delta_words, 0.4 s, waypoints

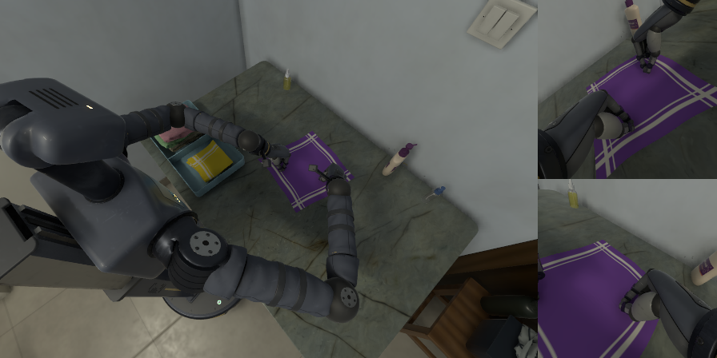R 195 862 429, -28 94 20, 56 -1 83, 0, tips 17 41 124, 17 52 126, 7 45 65, -10 42 58, -22 42 53. L 37 859 468, 9 98 -19, -90 0 -43, 0, tips 13 -41 125, 17 -51 125, 6 -44 64, -10 -42 58, -22 -41 52. Base. Camera 876, -2 90 44, 100 2 0

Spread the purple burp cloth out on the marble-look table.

R right 1 down 9 near 5 tipnear 1 open 1t499506498i501492498m500500500r500500500l501500501 L right 2 down 1 near 1t502497498i501502499m500501506r500502505l501501504 B500500500
